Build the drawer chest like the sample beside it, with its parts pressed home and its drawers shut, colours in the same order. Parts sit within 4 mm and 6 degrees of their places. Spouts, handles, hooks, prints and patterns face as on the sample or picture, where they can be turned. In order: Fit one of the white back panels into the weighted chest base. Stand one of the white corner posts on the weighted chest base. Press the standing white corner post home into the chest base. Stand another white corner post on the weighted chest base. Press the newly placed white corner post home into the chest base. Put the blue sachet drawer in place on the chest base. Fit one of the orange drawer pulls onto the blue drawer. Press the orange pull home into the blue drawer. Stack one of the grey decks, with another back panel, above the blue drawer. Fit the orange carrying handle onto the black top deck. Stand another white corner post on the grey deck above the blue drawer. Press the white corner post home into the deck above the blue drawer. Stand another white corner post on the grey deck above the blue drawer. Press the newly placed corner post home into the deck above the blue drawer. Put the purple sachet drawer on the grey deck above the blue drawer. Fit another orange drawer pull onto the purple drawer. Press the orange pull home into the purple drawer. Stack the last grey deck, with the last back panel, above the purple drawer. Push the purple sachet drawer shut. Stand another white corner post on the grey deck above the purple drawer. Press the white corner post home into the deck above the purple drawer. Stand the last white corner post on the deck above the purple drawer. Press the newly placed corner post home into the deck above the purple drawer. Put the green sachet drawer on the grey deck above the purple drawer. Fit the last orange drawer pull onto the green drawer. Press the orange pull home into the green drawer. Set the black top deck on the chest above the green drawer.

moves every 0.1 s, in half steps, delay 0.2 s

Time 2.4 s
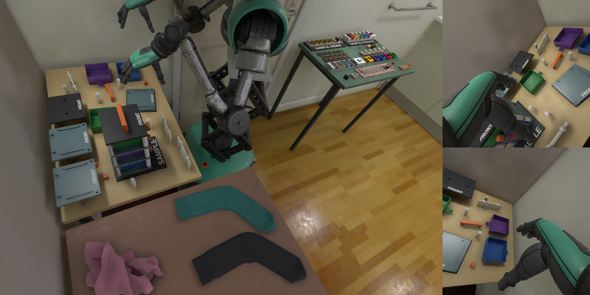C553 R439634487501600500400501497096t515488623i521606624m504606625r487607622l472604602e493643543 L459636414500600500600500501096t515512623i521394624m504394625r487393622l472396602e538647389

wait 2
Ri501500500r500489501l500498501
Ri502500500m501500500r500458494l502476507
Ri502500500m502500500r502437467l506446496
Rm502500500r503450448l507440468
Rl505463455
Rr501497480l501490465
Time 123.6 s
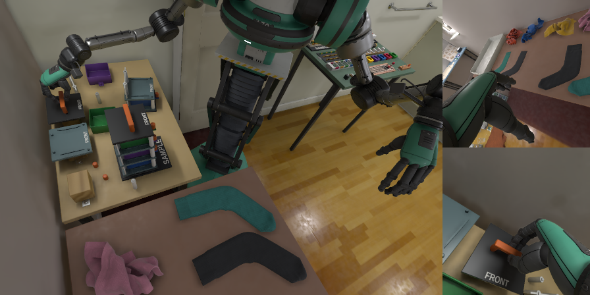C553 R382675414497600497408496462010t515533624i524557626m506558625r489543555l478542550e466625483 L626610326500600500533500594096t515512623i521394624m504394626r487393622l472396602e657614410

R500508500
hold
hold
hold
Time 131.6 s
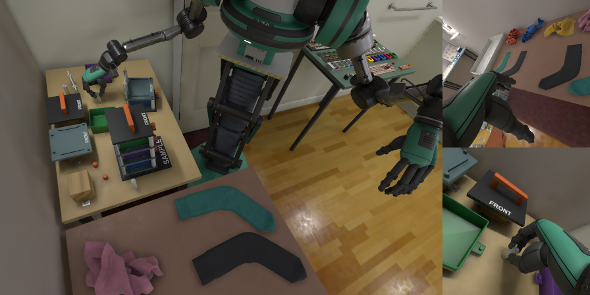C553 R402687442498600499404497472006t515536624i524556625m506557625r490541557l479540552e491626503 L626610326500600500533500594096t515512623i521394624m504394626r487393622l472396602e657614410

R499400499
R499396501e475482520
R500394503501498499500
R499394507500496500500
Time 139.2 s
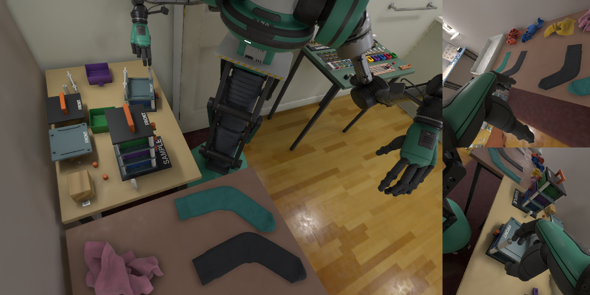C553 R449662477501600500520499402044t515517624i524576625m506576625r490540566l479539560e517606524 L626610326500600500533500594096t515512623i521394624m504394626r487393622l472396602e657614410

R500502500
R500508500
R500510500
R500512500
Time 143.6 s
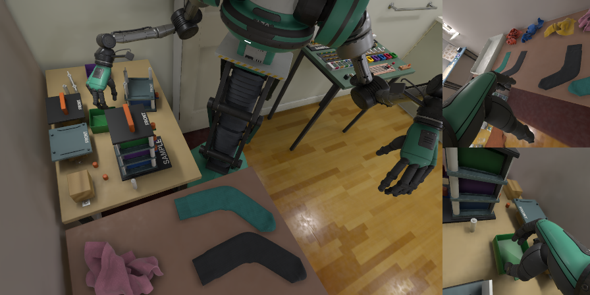C553 R422678420515599492468497405044t515517624i524576625m506576625r490540566l479539560e485627499 L626610326500600500533500594096t515512623i521394624m504394626r487393622l472396602e657614411

Re497518503 L500516500e501520499
Re496526504 L500524500e501526496
R500496500e494526506 L500526500e503528497
Re493528504 L500530500e500534497
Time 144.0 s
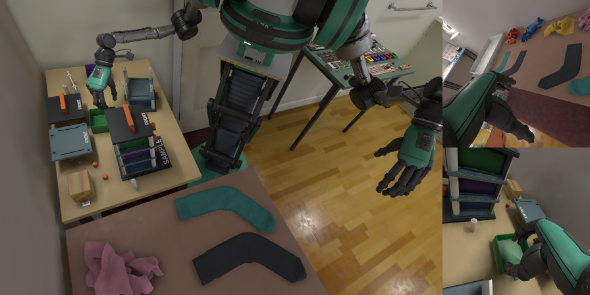C553 R422678420515599492468497405044t515517624i524576625m506576625r490540566l479539560e485630499 L626613326500600500533500594096t515512623i521394624m504394626r487393622l472396602e657618411

R500496500e492532506 L500534500e500538497
Re490534504 L500538500e500540497
Re490536504 L500540500e500542497
Re489536503 L500540500e500542497
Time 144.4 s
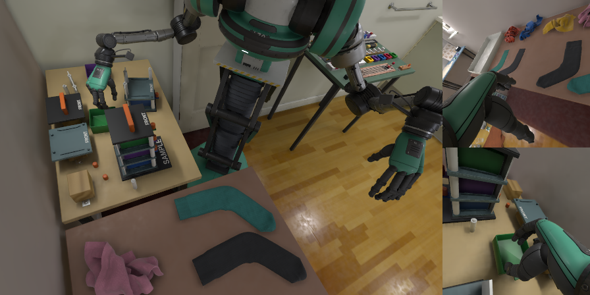C553 R422677420515599492468497405044t515517624i524576625m506576625r490540566l479539560e484637501 L626621326500600500533500594096t515512623i521394624m504394626r487393622l472396602e657626411

R501498499e490536501 L500542500e500544497
Re490536501 L500542500e499544496
Re487536501 L500540500e499544496
R500500500e489534500 L500536500e499542496
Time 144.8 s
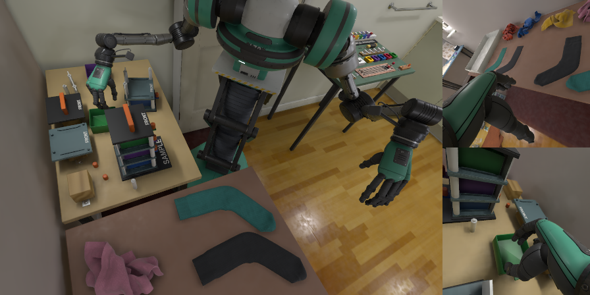C553 R422677420515599492468497405044t515517624i524576625m506576625r490540566l479539560e482645501 L626630326500600500533500594096t515512623i521394624m504394626r487393622l472396602e657635410

Re489530500 L500534500e499538496
Re490526499 L500530500e500532497
Re490522499 L500528500e499528499
R500500500e493518499 L500522500e499522499
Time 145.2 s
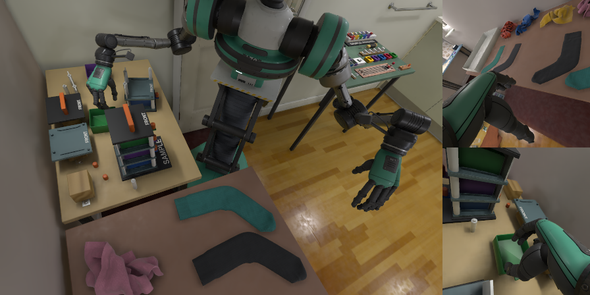C553 R422677420515599492468497405044t515517624i524576625m506576625r490540566l479539560e480652501 L626638326500600500533500594096t515512623i521394624m504394626r487393622l472396602e657644410

R500502500e496514499 L500516500e499518499
Re496508499 L499510501e500512500
L499504501
hold
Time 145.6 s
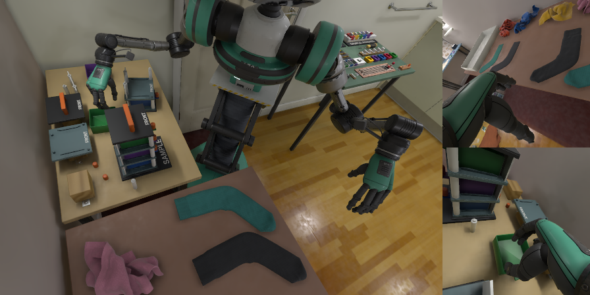C553 R422677420515599492468497405044t515517624i524576625m506576625r490540566l479539560e478655501 L626642326500600500533500594096t515512623i521394624m504394626r487393622l472396602e656648409

hold
hold
R516500487499498499500
R532498473493498499500
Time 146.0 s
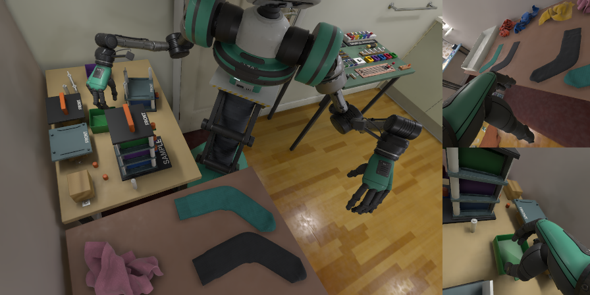C553 R422677420515599492468497405044t515517624i524576625m506576625r490540566l479539560e478655501 L626642326500600500533500594096t515512623i521394624m504394626r487393622l472396602e656648409

R544498453486498500500
R551500438482496499500
R564494436480496500500
R575488445479496501500
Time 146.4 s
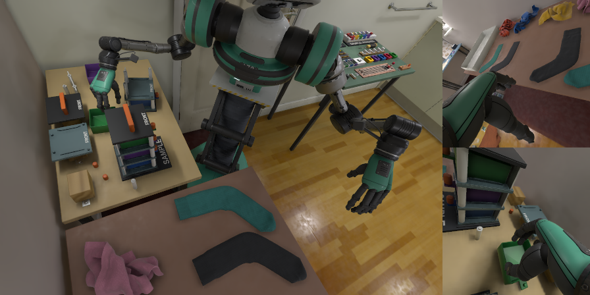C553 R429677412515598485469491405044t515517624i524576625m506576625r490540566l479539560e482658499 L626643326500600500533500594096t515512623i521394624m504394626r487393622l472396602e656648409

R571496463483498500500
R558510479489498500500e542500514
R533528490e520488525
R511536497e509488520
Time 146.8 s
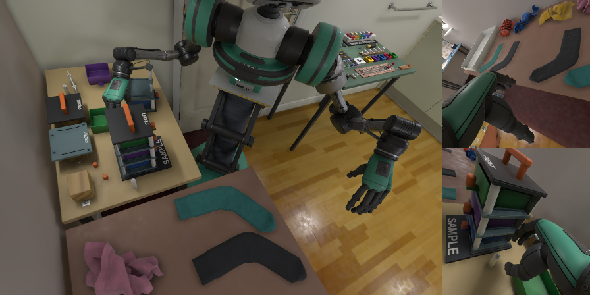C553 R444676401515595473471479407044t515517624i524576625m506576625r490540566l479539560e492660499 L626643326500600500533500594096t515512623i521394624m504394626r487393622l472396602e656648409

R500526500499500499500
R499512501
hold
hold
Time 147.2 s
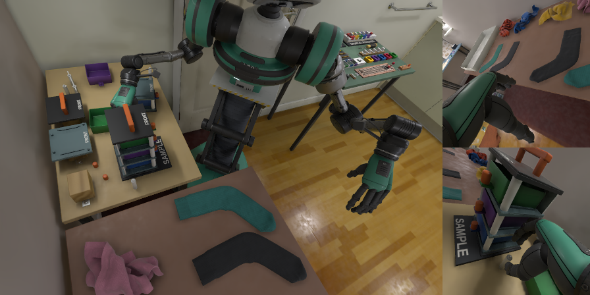C553 R446681400515595472472477407044t515517624i524576625m506576625r490540566l479539560e493658502 L626643326500600500533500594096t515512623i521394624m504394626r487393622l472396602e656648409

R500508500t500502500i500497500m500498500
R499518501t500508500i500491500m500492500
R499526501t500511500i500488500m500488500e496492513
R500530500t500510500i500487500m500488500e486486520
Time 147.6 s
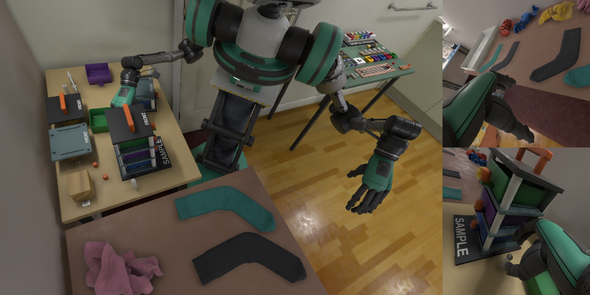C553 R446683401515595472472477407042t515518624i524574625m506575625r490540566l479539560e494658502 L626643326500600500533500594096t515512623i521394624m504394626r487393622l472396602e656648409

R500528500t500509500i500489500m500488500e492490514
R500520500t500509501i500494500m500495500e500496506
R500512500i500497500m500496500
R500508500t500502499i500496499m500497499r500500499l500500499
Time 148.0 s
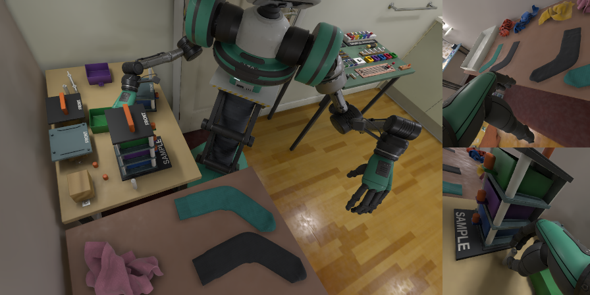C553 R446688401515595472472477407014t515531624i524559626m506560625r490540566l479539560e492656504 L626643326500600500533500594096t515512623i521394624m504394626r487393622l472396602e656648409

Rt501506497i499492498m500494498r500500497l500500498
Rt501510496i498491497m500492497l501500497
Rt501512496r500500497
Rt501513496r500500497l501501497
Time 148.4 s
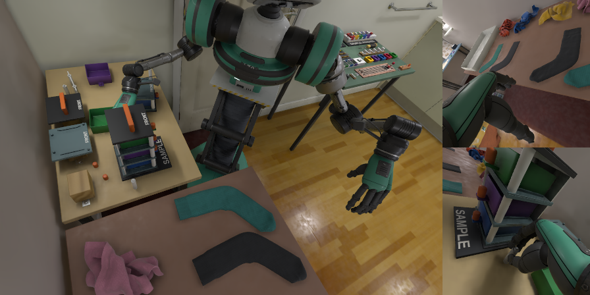C553 R446690401515595472472477407008t515534624i524555625m506557625r490540564l479539558e492656504 L626643326500600500533500594096t515512623i521394624m504394626r487393622l472396602e656648409

Rr500500497
Rr500500497l500500498
Rr500500497l500500498
hold
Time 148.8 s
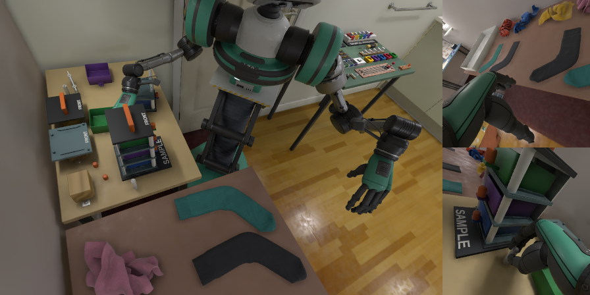C553 R446690401515595472472477407007t515534624i523555625m506557625r490540561l479540555e492656504 L626643326500600500533500594096t515512623i521394624m504394626r487393622l472396602e656648409

Rr500501497l500501498
hold
R500498500
R500482500r499501499l500501499
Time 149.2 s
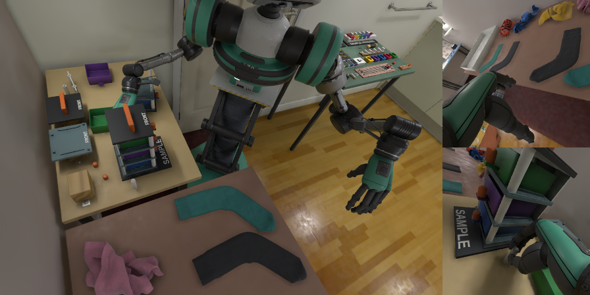C553 R446690401515595472472477407007t515534624i523555625m506557625r490541558l479540553e492656504 L626643326500600500533500594096t515512623i521394624m504394626r487393622l472396602e656648409

R500464503500498500500
R503452514503488500500
R507448527504476499500r500502499l500501499
R510454535506468497500
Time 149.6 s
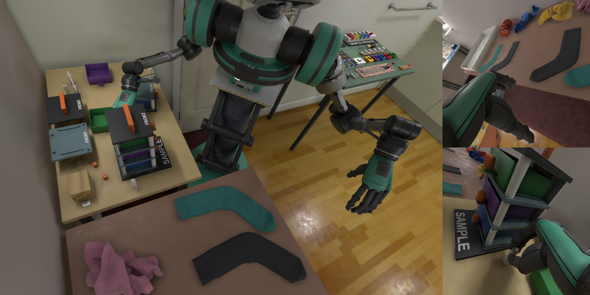C553 R446685401516595472473477406007t515534624i523555625m506557625r490542557l478541552e490655506 L626643326500600500533500594096t515512623i521394624m504394626r487393622l472396602e656648409

R510464538504466496500
R509470540506464497500
R507470541507464499500
R506468542507464499500
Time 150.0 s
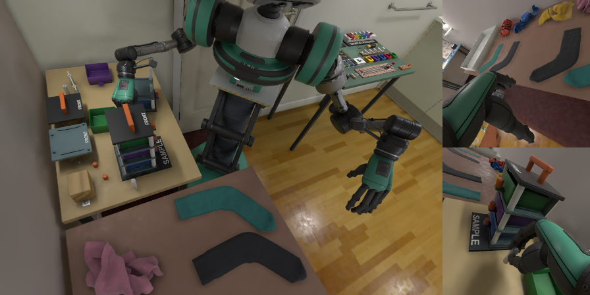C553 R449676409523595480495480402007t515534624i523555625m506557625r490543556l478542551e482650510 L626643326500600500533500594096t515512623i521394624m504394626r487393622l472396602e656648409

R506468542507464499500
R507470544508464500500
R511472545508464500500
R516474547507464501500
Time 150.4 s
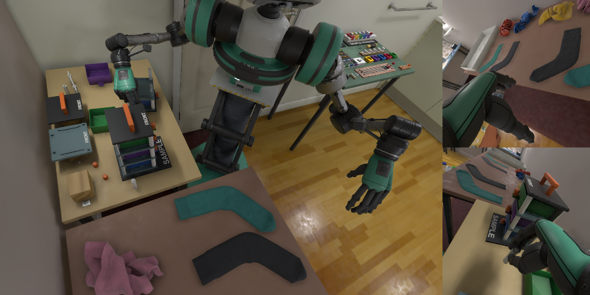C553 R450669419527596491521485403007t515534624i523555625m506557625r490543556l478542551e475645511 L626643326500600500533500594096t515512623i521394624m504394626r487393622l472396602e656648409

R518474549508464503500
R521474552508464503500
R524478552508466503500
R526490551507468504500
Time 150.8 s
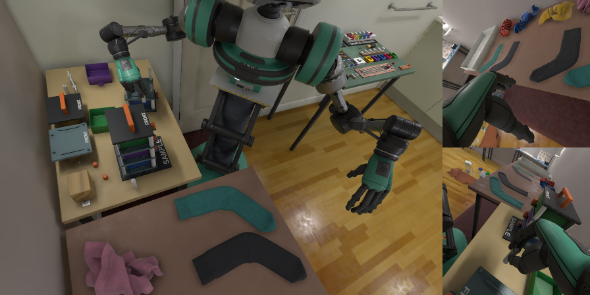C553 R454663430526597503546491412007t515534624i523555625m506557625r490543556l478542551e472641513 L626643326500600500533500594096t515512623i521394624m504394626r487393622l472396602e656648409

R523504545506470503500
R514522528504482501500
R506532511
R501524501500498500500t500512496i499495498m499494497
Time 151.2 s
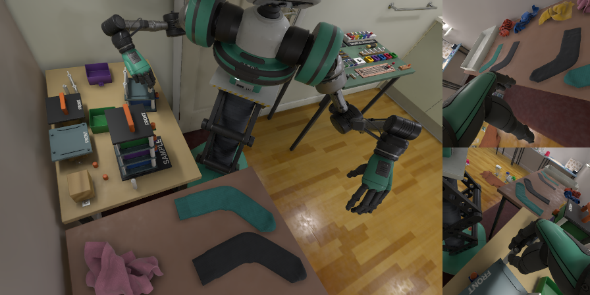C553 R458662440521597512565495424007t515534624i523555625m506557625r490543556l478542551e474639516 L626643326500600500533500594096t515512623i521394624m504394626r487393622l472396602e656648409

hold
hold
hold
R499500501497502500500
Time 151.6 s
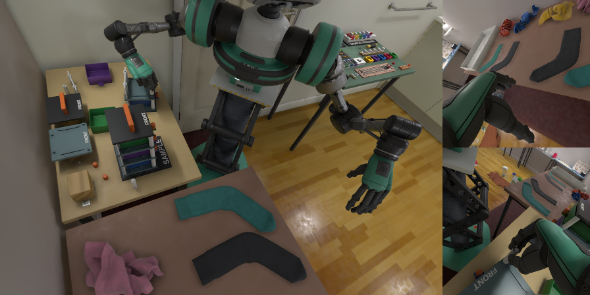C553 R459666441521597513566496425007t515534624i523555625m506557625r490543556l478542551e475639516 L626643326500600500533500594096t515512623i521394624m504394626r487393622l472396602e656648409

R496500501493502499500
R497502500
R500506500
R500508500
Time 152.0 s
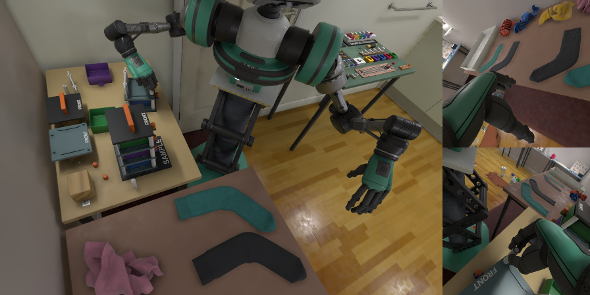C553 R459666441521597510565493425007t515534624i523555625m505557625r490543556l478542551e477640517 L626643326500600500533500594096t515512623i521394624m504394626r487393622l472396602e656648409

R500510500
R500512500
R500516503
hold
